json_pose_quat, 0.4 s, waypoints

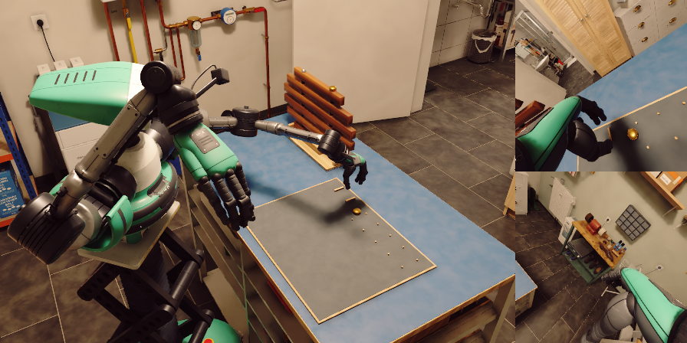R 431 -321 594, 0 0 -100, 88 -48 0, 96, tips 15 -12 123, 21 106 124, 4 106 125, -13 107 122, -28 104 102. L 575 409 118, 1 -1 -100, -60 -80 0, 35, tips 15 -22 125, 24 -71 125, 6 -72 125, -10 -40 66, -21 -39 59. Base. Camera 691 -889 1096, -27 77 -58, 95 30 -5
{"right": {"position": [0.431, -0.321, 0.594], "rotation": [0.002, -0.860, -0.510, 0.000], "gripper": 0.096, "thumb": [0.015, -0.012, 0.123], "index": [0.021, 0.106, 0.124], "middle": [0.004, 0.106, 0.125], "ring": [-0.013, 0.107, 0.122], "little": [-0.028, 0.104, 0.102]}, "left": {"position": [0.575, 0.409, 0.118], "rotation": [0.001, 0.949, -0.314, 0.007], "gripper": 0.035, "thumb": [0.015, -0.022, 0.125], "index": [0.024, -0.071, 0.125], "middle": [0.006, -0.072, 0.125], "ring": [-0.010, -0.040, 0.066], "little": [-0.021, -0.039, 0.059]}, "base": [0.000, 0.000, 0.000]}

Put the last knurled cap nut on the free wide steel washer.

{"left": {"position": [0.595, 0.382, 0.057], "rotation": [0.000, 0.955, -0.298, 0.010]}}
